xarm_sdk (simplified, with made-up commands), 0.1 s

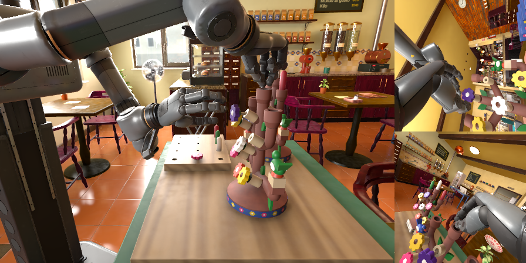R 748 106 324, 8 53 -85, 48 72 50, 0, tips 16 41 123, 24 52 125, 6 50 124, -13 42 61. L 656 48 252, 84 53 -10, -45 61 -65, 59, tips 16 -9 124, 27 -84 125, 6 -85 124, -13 -40 67. Base. Camera 824 -409 369, -41 86 -31, 91 42 -2
right.set_servo_cartesian([748.0, 106.3, 323.6, 149.6, -11.5, 152.9])
right.set_gripper_position(0)
right.move_thumb(15.8, 40.9, 122.9)
right.move_index(23.9, 51.5, 124.9)
right.move_middle(5.6, 50.5, 124.4)
right.move_ring(-13.4, 41.6, 60.5)
left.set_servo_cartesian([655.6, 47.8, 251.8, -98.3, 48.7, -64.3])
left.set_gripper_position(525)
left.move_thumb(16.4, -8.9, 123.6)
left.move_index(27.0, -84.5, 124.6)
left.move_middle(5.6, -85.0, 124.4)
left.move_ring(-13.1, -40.3, 67.2)
base.move(0.0, 0.0, 0.0)

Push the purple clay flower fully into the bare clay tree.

right.set_servo_cartesian([748.2, 105.9, 323.2, 149.6, -11.5, 152.9])
right.move_thumb(16.7, 43.3, 122.3)
right.move_index(23.9, 49.7, 124.3)
right.move_middle(5.6, 48.4, 123.5)
right.move_ring(-13.6, 41.5, 59.9)
left.set_servo_cartesian([662.2, 51.0, 251.3, -96.9, 48.2, -62.6])
left.set_gripper_position(528)
left.move_thumb(16.5, -9.0, 123.6)
left.move_index(27.4, -84.7, 124.6)
left.move_middle(5.6, -85.4, 124.5)
left.move_ring(-13.1, -40.3, 66.4)
